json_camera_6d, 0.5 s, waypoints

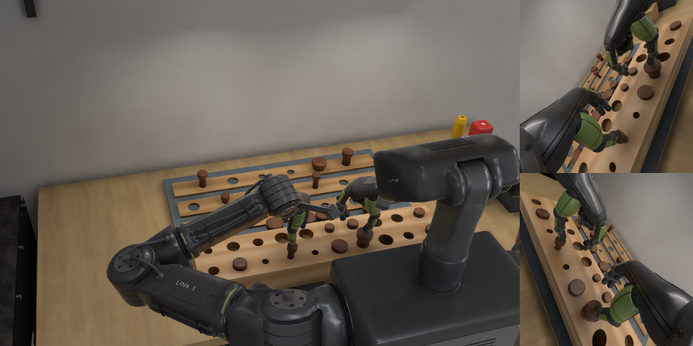R 217 107 1338, -7 76 64, -76 -46 47, 43, tips 16 18 124, 23 75 125, 7 75 125, -10 41 65, -21 39 58. L 79 129 1308, -2 76 66, -32 61 -72, 40, tips 15 -20 124, 24 -75 125, 6 -75 125, -10 -40 66, -22 -39 59. Base. Camera 1035, 3 -79 -61
{"right": {"position": [0.217, 0.107, 1.338], "rotation": [-0.651, 0.452, -0.609, -0.755, -0.461, 0.466], "gripper": 0.043, "thumb": [0.016, 0.018, 0.124], "index": [0.023, 0.075, 0.125], "middle": [0.007, 0.075, 0.125], "ring": [-0.010, 0.041, 0.065], "little": [-0.021, 0.039, 0.058]}, "left": {"position": [0.079, 0.129, 1.308], "rotation": [0.946, 0.228, -0.231, -0.324, 0.615, -0.719], "gripper": 0.040, "thumb": [0.015, -0.020, 0.124], "index": [0.024, -0.075, 0.125], "middle": [0.006, -0.075, 0.125], "ring": [-0.010, -0.040, 0.066], "little": [-0.022, -0.039, 0.059]}, "base": [0.000, 0.000, 0.000]}

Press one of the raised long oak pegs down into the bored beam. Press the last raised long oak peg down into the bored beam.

{"right": {"position": [0.216, 0.121, 1.352], "rotation": [-0.652, 0.452, -0.609, -0.755, -0.459, 0.468], "gripper": 0.042, "thumb": [0.015, 0.019, 0.125], "index": [0.023, 0.075, 0.125], "middle": [0.007, 0.076, 0.125], "ring": [-0.010, 0.040, 0.066], "little": [-0.021, 0.040, 0.059]}, "left": {"position": [0.077, 0.143, 1.320], "rotation": [0.946, 0.227, -0.231, -0.323, 0.614, -0.720], "gripper": 0.044, "thumb": [0.015, -0.017, 0.125], "index": [0.024, -0.076, 0.125], "middle": [0.006, -0.075, 0.125], "ring": [-0.010, -0.040, 0.065], "little": [-0.021, -0.039, 0.059]}, "base": [0.000, 0.000, 0.000]}
